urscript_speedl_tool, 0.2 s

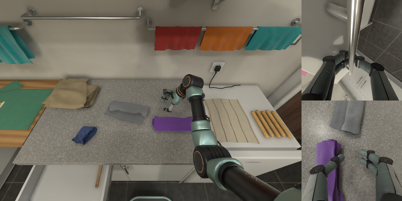R 80 619 477, -46 88 16, 0 -18 98, 34, tips 0 -26 145, 12 25 147, -12 26 147. L -440 841 -75, -50 63 60, -1 68 -73, 0, tips 0 4 142, 12 -2 145, -12 -5 145. Base. Head 0 50. Camera 868, 0 77 64, 100 0 0

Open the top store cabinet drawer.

speedl(in_tool([0.000, 0.000, 0.000, 0.00, 0.00, 0.00]), a=5) # right
rq_move(186) # right
set_thumb([0.000, 0.000, 0.000]) # right
set_index([0.000, 0.000, 0.000]) # right
set_middle([0.000, 0.000, 0.000]) # right
speedl(in_tool([0.000, 0.000, 0.000, 0.00, 0.00, 0.00]), a=5) # left
rq_move(255) # left
set_thumb([0.000, 0.014, -0.002]) # left
set_index([0.000, -0.013, -0.002]) # left
set_middle([0.000, -0.015, -0.001]) # left
set_base([0.000, 0.000, 0.00])
set_head([0.00, 0.00])
